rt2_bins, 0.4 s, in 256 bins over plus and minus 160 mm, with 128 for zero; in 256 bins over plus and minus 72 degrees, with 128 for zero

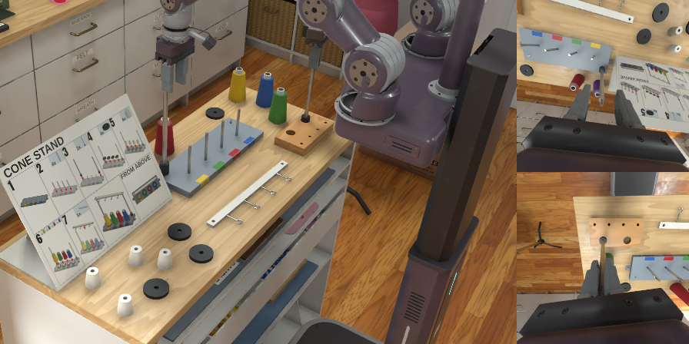R 399 -284 207, 1 0 -100, -16 99 0, 11. L 555 194 289, 0 1 -100, 1 100 1, 44. Base. Camera -371 1495 1188, 37 -72 -59, -85 -51 9

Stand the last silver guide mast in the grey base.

0 131 134 161 128 128 128 255 128 128 128 128 128 128 135 128 128 128
